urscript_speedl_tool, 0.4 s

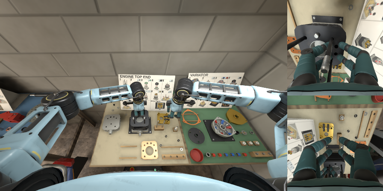R 171 521 277, 0 100 0, 1 0 -100, 17, tips 18 -16 131, 19 17 131, -19 16 131, -19 -16 131. L -30 581 315, 1 100 -1, -5 1 100, 13, tips 19 16 128, 19 -14 128, -19 -15 128, -19 13 128. Base. Head 0 52. Camera 1526, 0 78 62, 100 0 0

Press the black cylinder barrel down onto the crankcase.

speedl(in_tool([-0.001, 0.002, -0.001, 0.00, 0.00, 0.00]), a=5) # right
rq_move(216) # right
set_thumb([0.000, 0.000, 0.000]) # right
set_index([0.000, 0.000, 0.000]) # right
set_middle([0.000, 0.000, 0.000]) # right
set_ring([0.000, 0.000, 0.000]) # right
speedl(in_tool([0.001, -0.001, -0.001, 0.00, 0.00, 0.00]), a=5) # left
rq_move(188) # left
set_thumb([0.000, 0.004, 0.003]) # left
set_index([0.000, 0.002, 0.000]) # left
set_middle([0.000, -0.004, 0.002]) # left
set_ring([0.000, 0.003, 0.001]) # left
set_base([0.001, 0.000, 0.001])
set_head([0.00, 0.00])
